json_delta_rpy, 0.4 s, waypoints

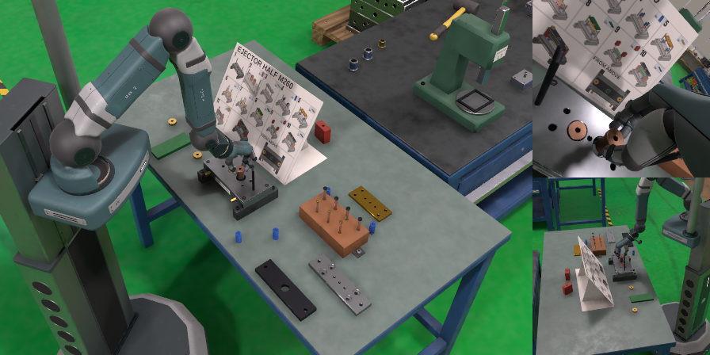R 316 369 112, 0 4 -100, 62 78 3, 19, tips 15 28 124, 24 63 126, 6 62 125. Base. Camera 809 -815 1411, -23 65 -72, 95 32 -1

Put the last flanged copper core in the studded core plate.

{"arm": {"position": {"x": 0.0, "y": 0.0, "z": -5.4}, "grip": 0.05, "thumb": {"thumb_x": 1.7, "thumb_y": 15.0, "thumb_z": -4.1}, "index": {"index_x": -1.7, "index_y": -9.4, "index_z": -2.8}, "middle": {"middle_x": -0.2, "middle_y": -5.0, "middle_z": -2.1}}, "base": {"forward": -0.2, "left": 0.0, "turn_left": 0.0}}
